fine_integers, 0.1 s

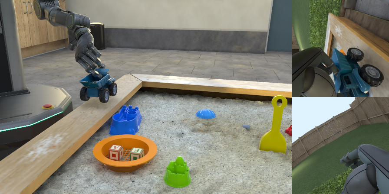R 572 -509 794, 97 11 -24, 19 -90 38, 114, tips 18 -13 147, 25 124 148, 5 125 149, -15 125 145, -33 123 122. L 311 346 407, 47 52 -72, -70 71 6, 21, tips 18 -29 148, 18 -80 149, 7 -54 74, -12 -51 67, -26 -49 61. Camera 1299 -21 658, -83 47 -32, 49 87 0
57154,-50888,79405,22637,5910,18149,11420,1775,-1265,14698,2509,12407,14843,470,12464,14913,-1493,12508,14473,-3343,12295,12239,31139,34568,40696,-8891,22448,4325,2050,1782,-2866,14784,1821,-7992,14914,747,-5401,7413,-1220,-5076,6723,-2609,-4925,6072

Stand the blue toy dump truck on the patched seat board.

57152,-50875,79420,22620,5924,18148,11420,1774,-1264,14699,2510,12406,14843,469,12463,14914,-1494,12507,14473,-3343,12294,12240,30854,34461,38931,-8924,22470,4302,543,2197,-7051,13198,2494,-3946,13100,749,-5404,7405,-1244,-5104,6718,-2525,-4840,6111
